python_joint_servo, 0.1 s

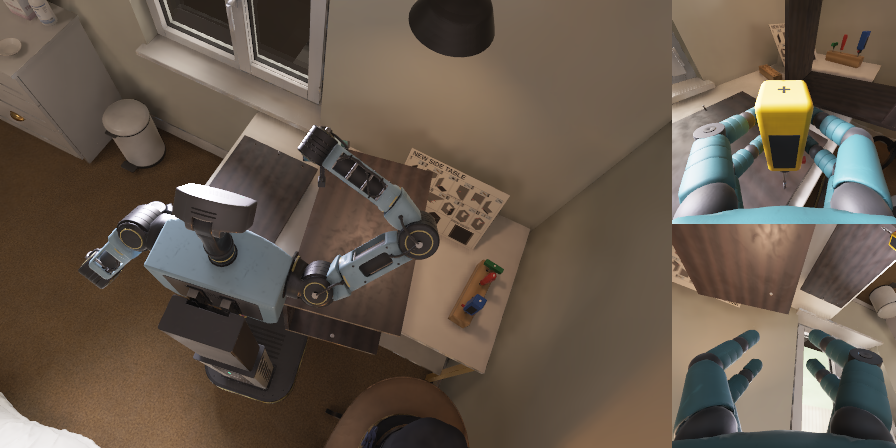R joints 136 49 -85 117 106 -99 -34, 403 -150 1459, 51 0 -86, -22 97 -13, 50, tips 19 -33 131, 19 33 131, -19 34 131, -19 -33 131. L joints -31 34 1 95 122 -53 -23, 349 214 958, 50 -82 -28, -86 -51 -1, 34, tips 19 25 130, 19 -25 130, -19 -25 130, -19 26 131. Torso joints 900. Base. Camera -231 -279 2448, 41 4 -91, 29 -95 8
right.servo_j([2.369, 0.847, -1.488, 2.046, 1.855, -1.735, -0.598])
right.gripper.move(0.050)
right.move_thumb(0.019, -0.033, 0.131)
right.move_index(0.019, 0.033, 0.131)
right.move_middle(-0.019, 0.034, 0.131)
right.move_ring(-0.019, -0.033, 0.131)
left.servo_j([-0.542, 0.592, 0.013, 1.650, 2.133, -0.932, -0.394])
left.gripper.move(0.034)
left.move_thumb(0.019, 0.025, 0.130)
left.move_index(0.019, -0.025, 0.130)
left.move_middle(-0.019, -0.025, 0.130)
left.move_ring(-0.019, 0.026, 0.131)
torso.move(0.900)
base.move(0.000, 0.000, 0.000)

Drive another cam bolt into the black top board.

right.move_middle(-0.019, 0.033, 0.131)
right.move_ring(-0.019, -0.034, 0.131)
left.servo_j([-0.527, 0.588, 0.006, 1.629, 2.132, -0.940, -0.402])
left.gripper.move(0.019)
left.move_thumb(0.019, -0.014, 0.107)
left.move_index(0.019, 0.028, 0.088)
left.move_middle(-0.019, 0.028, 0.089)
left.move_ring(-0.019, -0.028, 0.089)
